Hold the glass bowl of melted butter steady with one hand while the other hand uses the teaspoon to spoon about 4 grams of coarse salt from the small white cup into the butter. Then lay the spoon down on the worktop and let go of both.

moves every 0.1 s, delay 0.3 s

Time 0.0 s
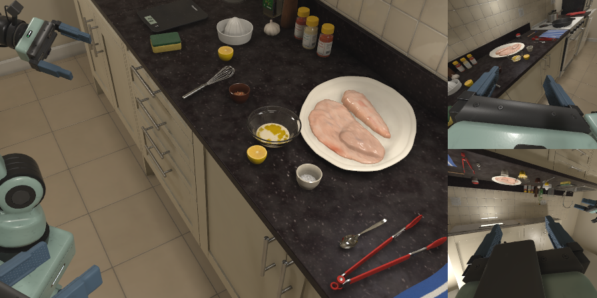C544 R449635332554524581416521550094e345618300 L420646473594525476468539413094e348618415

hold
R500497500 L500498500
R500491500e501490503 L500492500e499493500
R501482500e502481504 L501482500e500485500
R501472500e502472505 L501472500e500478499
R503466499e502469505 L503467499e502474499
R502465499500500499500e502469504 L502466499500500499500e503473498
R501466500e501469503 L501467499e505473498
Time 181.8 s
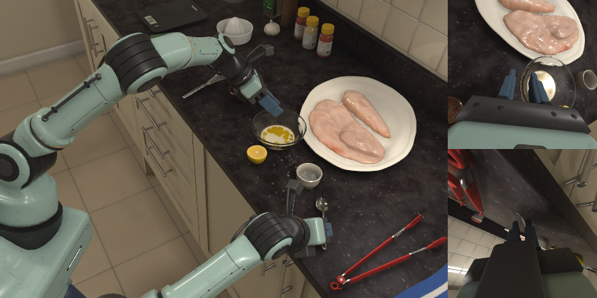C544 R555699388559564549420554526014e455678328 L538690478566575495510484402030e462617423

R494495497500499501517 L498488500500500500510
R491488494 L497480500
R487482491500499501523 L494472500500500500519
R485467487500500500500 L489465500e485482495
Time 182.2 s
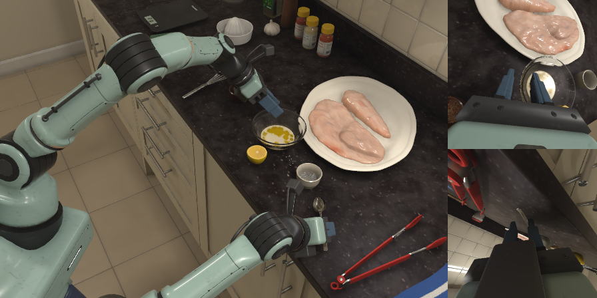C544 R555698388560563549420554527025e455678327 L538690478566575495510484402036e462617423

R483457485500500500516 L482458502500500500515e480477495
R481447484 L476454502e476474494
R482448484 L474455502
R484456487 L477462502
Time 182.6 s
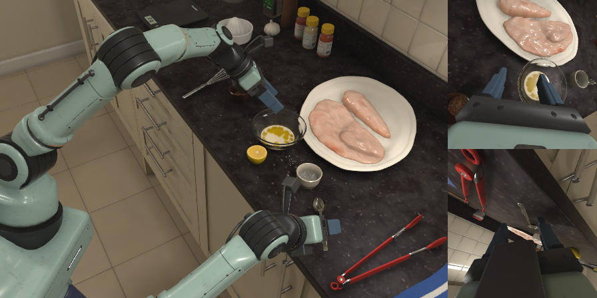C544 R552693385559564550420554526063e454679323 L537683478566575495510484402065e459613422

R489468490 L483473501
R494482495 L490485501
hold
hold
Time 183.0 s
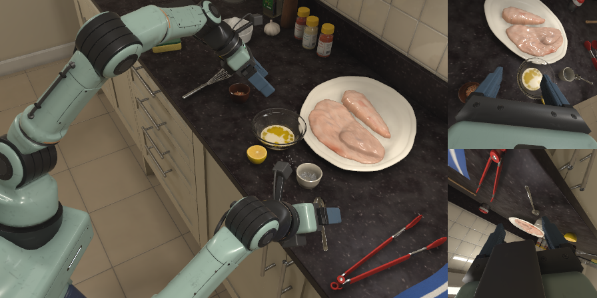C544 R547678380559564550420554526080e455674317 L529669479566575495510484402080e451605421

hold
hold
R500500500
hold
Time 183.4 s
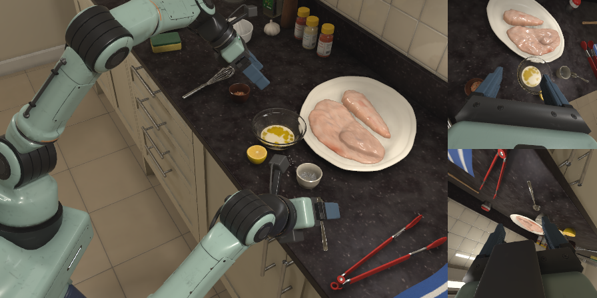C544 R545673379559564550420554526080e454671315 L527665479566575495510484402080e449603420

hold
hold
hold
hold
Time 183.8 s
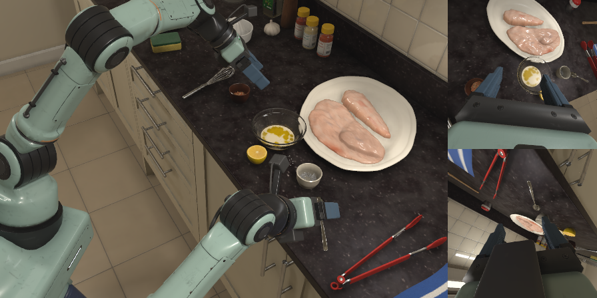C544 R545673379559564550420554526080e454671315 L527665479566575495510484402080e449603421

hold
hold
hold
hold
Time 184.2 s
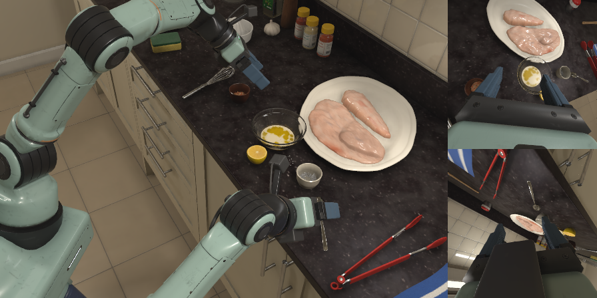C544 R545673379559564550420554526080e454671315 L527665479566575495510484402080e449603421

hold
hold
hold
hold
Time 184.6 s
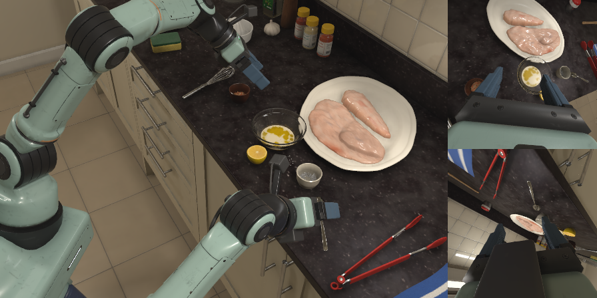C544 R545673379559564550420554526080e454671315 L527665479566575495510484402080e449603421

done
